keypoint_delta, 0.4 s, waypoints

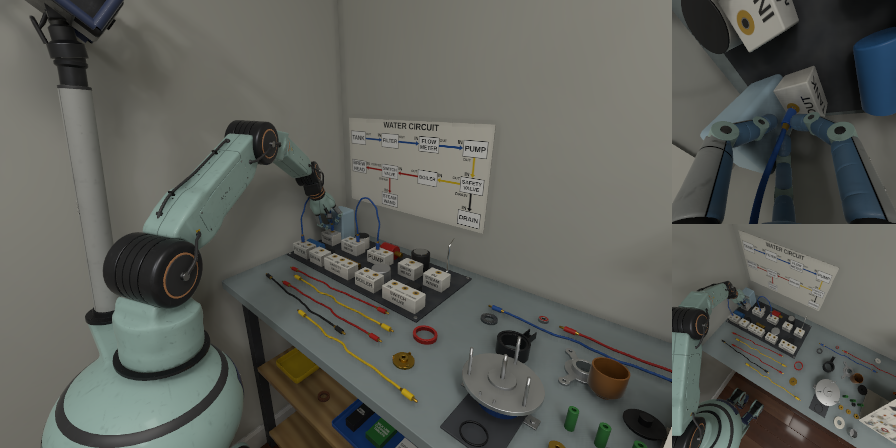R -44 501 1258, 26 88 40, -95 17 26, 17, tips 0 -17 146, 15 9 146, -14 8 146. Base. Camera 590, -2 38 93, 100 5 0

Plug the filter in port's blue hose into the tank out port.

R498499501493501502506499498t500505500i497498500m502499501 B500500500
